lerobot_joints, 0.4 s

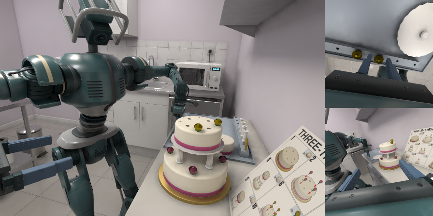R joints 61 87 -71 94 -5 78 -100, 394 -318 238, 8 99 -9, 100 -8 0, 110. L joints 84 96 -101 140 77 -79 68, 260 344 48, 1 0 -100, 38 -93 0, 40. Torso joints 427. Base. Camera 757 -429 438, -59 75 -30, 77 63 4
{"right_j1.pos": 60.9, "right_j2.pos": 87.3, "right_j3.pos": -71.2, "right_j4.pos": 93.8, "right_j5.pos": -5.3, "right_j6.pos": 78.4, "right_j7.pos": -99.6, "right_grip.pos": 100, "left_j1.pos": 83.9, "left_j2.pos": 95.5, "left_j3.pos": -100.9, "left_j4.pos": 139.9, "left_j5.pos": 77.0, "left_j6.pos": -78.5, "left_j7.pos": 67.8, "left_grip.pos": 37, "t1.pos": 426.6, "forward.pos": 0.0, "left.pos": 0.0, "turn_left.pos": 0.0}

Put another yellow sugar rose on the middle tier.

{"right_j1.pos": 60.9, "right_j2.pos": 87.3, "right_j3.pos": -71.2, "right_j4.pos": 93.8, "right_j5.pos": -5.3, "right_j6.pos": 78.4, "right_j7.pos": -99.6, "right_grip.pos": 100, "left_j1.pos": 82.7, "left_j2.pos": 95.0, "left_j3.pos": -101.8, "left_j4.pos": 139.4, "left_j5.pos": 75.3, "left_j6.pos": -77.0, "left_j7.pos": 68.2, "left_grip.pos": 16, "t1.pos": 426.6, "forward.pos": 0.0, "left.pos": 0.2, "turn_left.pos": 0.0}
